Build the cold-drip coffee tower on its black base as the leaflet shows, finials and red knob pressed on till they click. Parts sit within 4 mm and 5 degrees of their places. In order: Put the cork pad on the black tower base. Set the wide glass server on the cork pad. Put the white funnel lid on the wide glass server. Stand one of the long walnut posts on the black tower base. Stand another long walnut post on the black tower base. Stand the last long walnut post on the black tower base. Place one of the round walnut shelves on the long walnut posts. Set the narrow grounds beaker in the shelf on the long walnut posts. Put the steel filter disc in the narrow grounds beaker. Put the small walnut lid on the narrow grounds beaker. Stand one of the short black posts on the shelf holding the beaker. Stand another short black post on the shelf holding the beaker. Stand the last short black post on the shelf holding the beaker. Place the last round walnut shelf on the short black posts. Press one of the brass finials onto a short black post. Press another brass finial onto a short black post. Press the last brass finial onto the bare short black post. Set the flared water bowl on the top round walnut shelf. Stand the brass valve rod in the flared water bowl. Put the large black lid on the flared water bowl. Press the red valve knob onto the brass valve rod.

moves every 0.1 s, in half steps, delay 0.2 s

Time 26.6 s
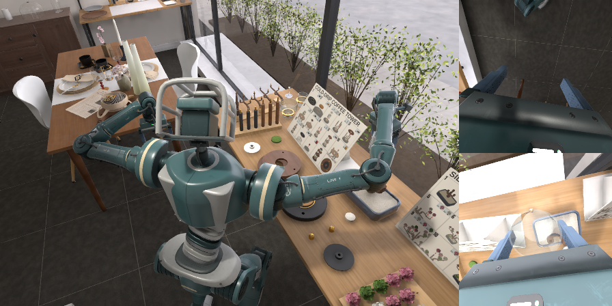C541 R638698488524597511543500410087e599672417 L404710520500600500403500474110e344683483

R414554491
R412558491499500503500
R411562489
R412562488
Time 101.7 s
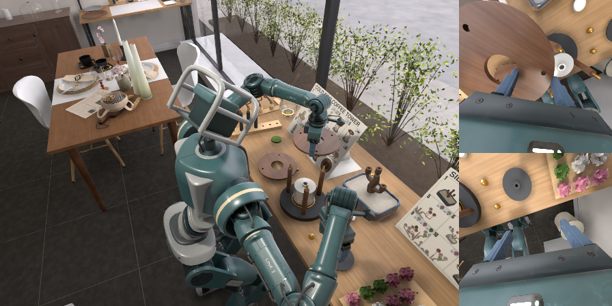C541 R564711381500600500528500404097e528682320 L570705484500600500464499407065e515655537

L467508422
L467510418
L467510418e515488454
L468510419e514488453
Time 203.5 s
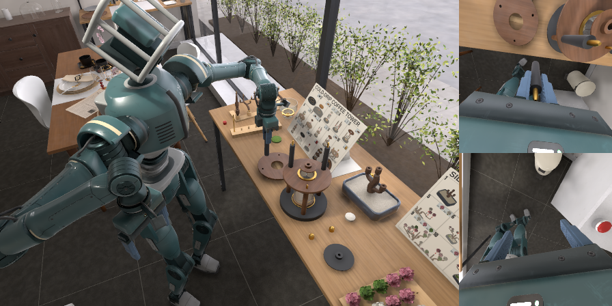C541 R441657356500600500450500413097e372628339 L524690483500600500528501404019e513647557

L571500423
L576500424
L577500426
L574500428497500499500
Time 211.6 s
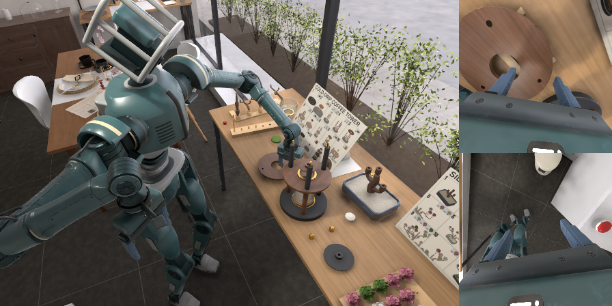C541 R441657356500600500450500413097e372628339 L552755510500600500583500445077e507662557

L502500499
hold
hold
L500500500500500500481
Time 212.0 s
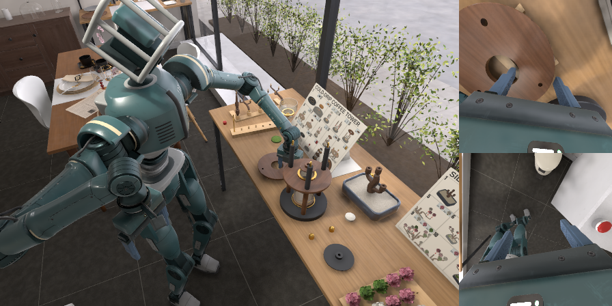C541 R441657356500600500450500413097e372628339 L552758510500600500583500445077e507663556

hold
hold
hold
hold
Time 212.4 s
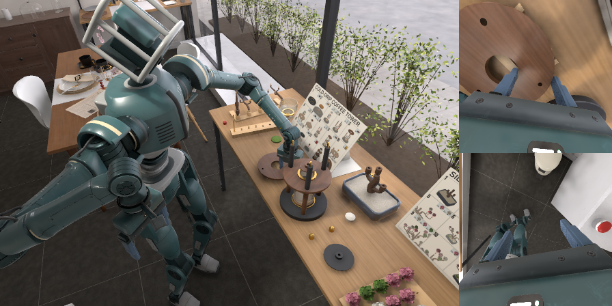C541 R441657356500600500450500413097e372628339 L552758510500600500583500445066e507663556

hold
hold
L500500500500500500490
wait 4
L500492500
L500482500
L502458499500504500500
L501434495500510500500
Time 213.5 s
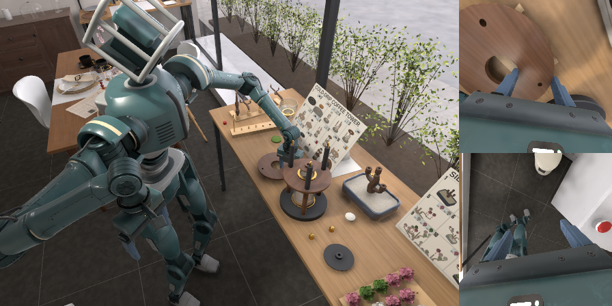C541 R441657356500600500450500413097e372628339 L552757510500600500583500444065e507663556

L503412489501518502500
L505398485501528502500
L506392483501532502500
L506392483500534500500e509458508
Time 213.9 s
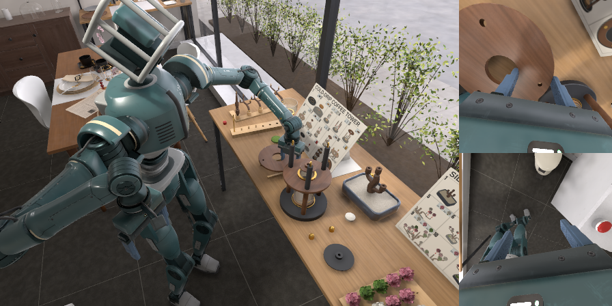C541 R441657356500600500450500413097e372628339 L553741508500600500577500436065e507657561

L505392481500536500500e508458507
L506392483501536502500
L506392483501534502500
L508392482501534502500
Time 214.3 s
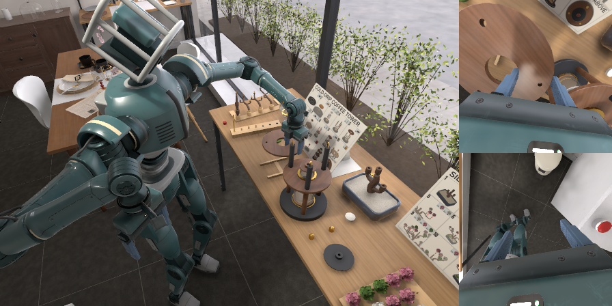C541 R441657356500600500450500413097e372628339 L554717504501600500557500418065e508648563

L507392480500536500500
L507392480500536500500
L508398477501534502500
L511408471501534502500
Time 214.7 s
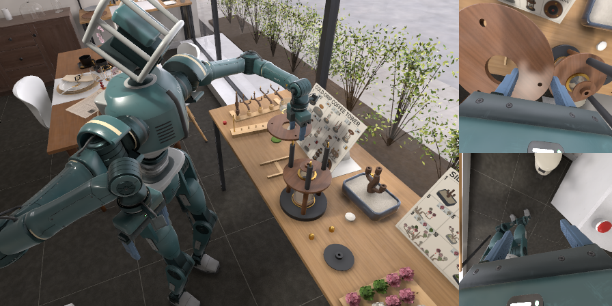C541 R441657356500600500450500413097e372628339 L556694501501600500533500406065e510641562

L518434455500534500500
L524458440500532500500
L521482444500524500500
L516494459500514500500
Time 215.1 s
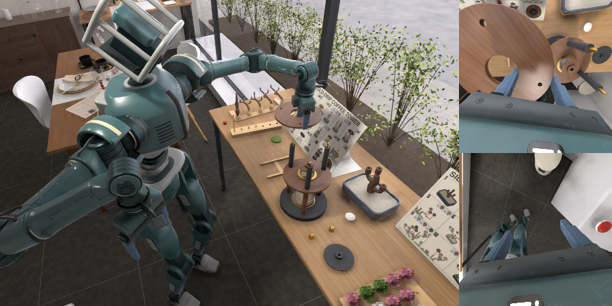C541 R441657356500600500450500413097e372628339 L559676493500600500507500400065e516637556

L510500481500506500500
hold
L500500500
hold
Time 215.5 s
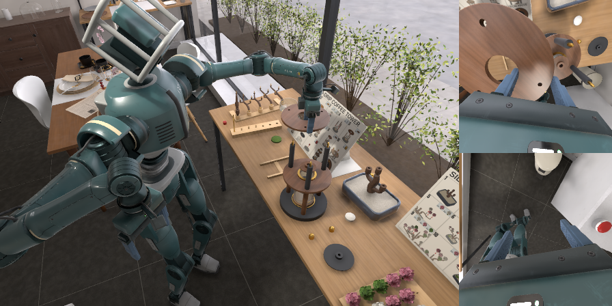C541 R441657356500600500450500413097e372628339 L562675485500600500497500400065e520636547

hold
L500500488
L499502473
L498504448502500499500
L499506429e519496445
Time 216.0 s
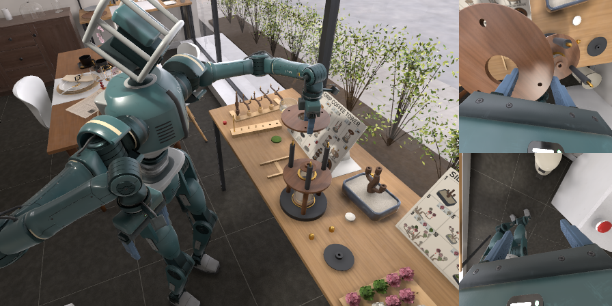C541 R441657356500600500450500413097e372628339 L562675483500600500498499400065e521636546

L497508419
L498510416
L499510413
L498510416
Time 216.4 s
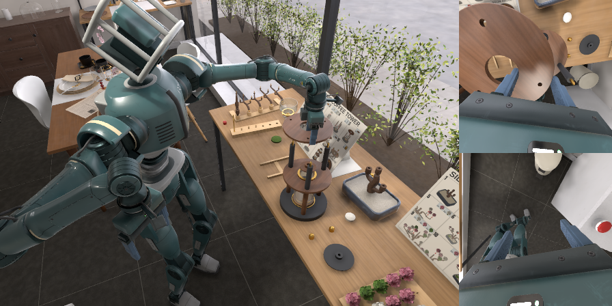C541 R441657356500600500450500413097e372628339 L561677468500600500498500400065e525636535

L497510426
L499512441
L501512465
L500512484
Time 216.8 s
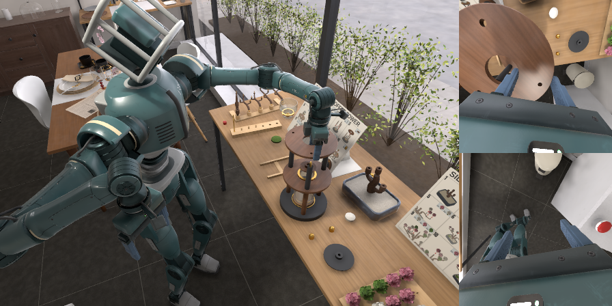C541 R441657356500600500450500413097e372628339 L561679451500600500498500400065e527637519

hold
hold
hold
hold
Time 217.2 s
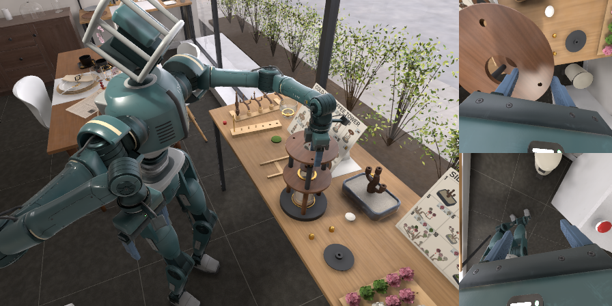C541 R441657356500600500450500413097e372628339 L561681447500600500498500400065e527637514

hold
L498502501
L498506501
L500510500
L501510502
L500510500
L500508500
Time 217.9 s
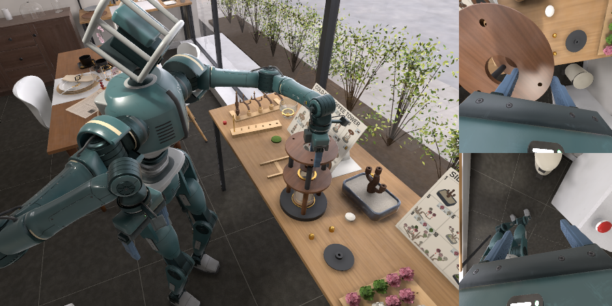C541 R441657356500600500450500413097e372628339 L561682447500600500498500400065e527638515

L500508500
L500510500
L500510500
L500508500
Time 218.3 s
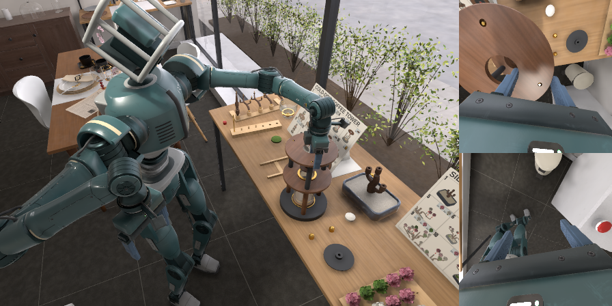C541 R441657356500600500450500413097e372628339 L561685447500600500498500400065e527639515

L500508500
L500508500
hold
L498502501
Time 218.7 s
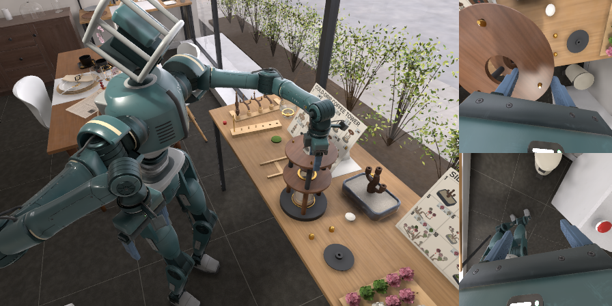C541 R441657356500600500450500413097e372628339 L561687447500600500498500400065e527640515

hold
L501502502
L501502502500500500514
L500502500500500500511
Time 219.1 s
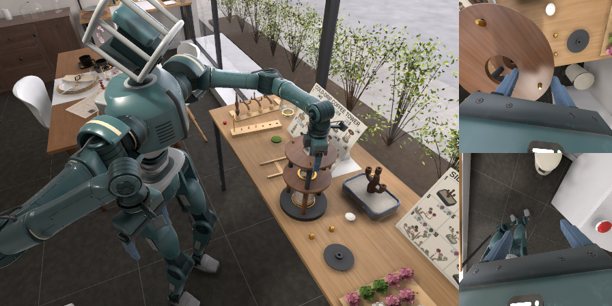C541 R441657356500600500450500413097e372628339 L561687447500600500498500400065e527640515

L500502500
hold
hold
hold
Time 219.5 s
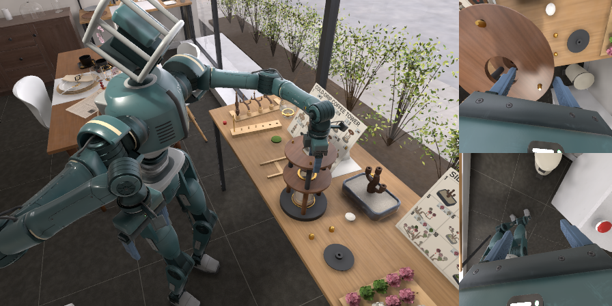C541 R441657356500600500450500413097e372628339 L561688448500600500498500400076e527640515

L502492499
L500480500
L500464500
L500454500
L499460498
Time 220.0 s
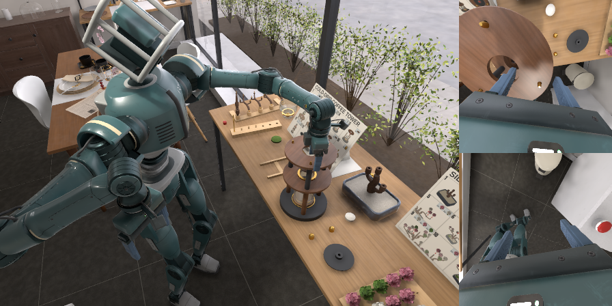C541 R441657356500600500450500413097e372628339 L561685448500600500498500400076e527640515

L499470498
L500484500
hold
hold
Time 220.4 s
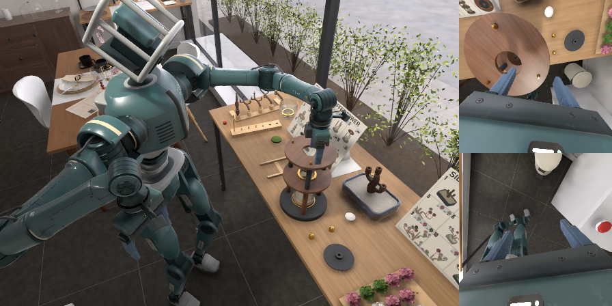C541 R441657356500600500450500413097e372628339 L561677447500600500498500400076e527636514

B501500499
B506501492
B516501480
B528502465
B539502452
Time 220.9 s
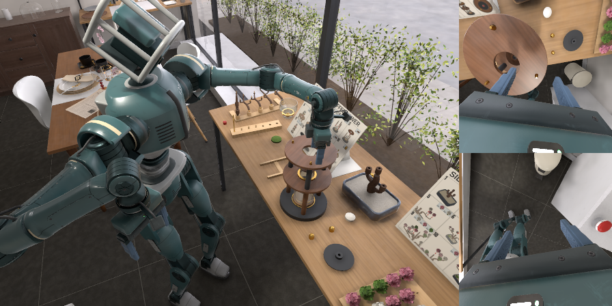C541 R440657355500600500449500414097e372628339 L562676445500600500496500400076e529635513

B547502441
B553502434
B557502429
B558502428
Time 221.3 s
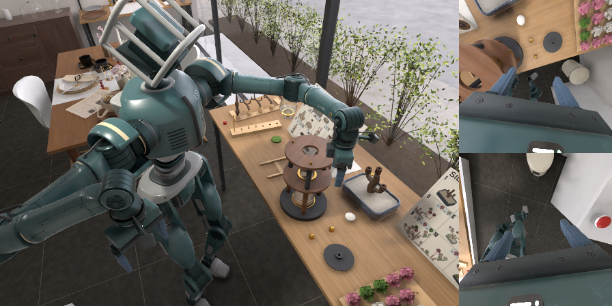C541 R439657346500600500436500423097e369628341 L573677416500600500481500402076e548635492

B555502430
B551502435
B545501442
B537501453
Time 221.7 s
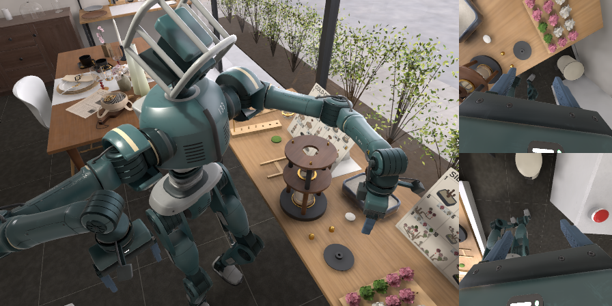C541 R436657333500600500421500439097e366628344 L582677373500600500460500408076e573635453

B527501466
B515501481
hold
hold
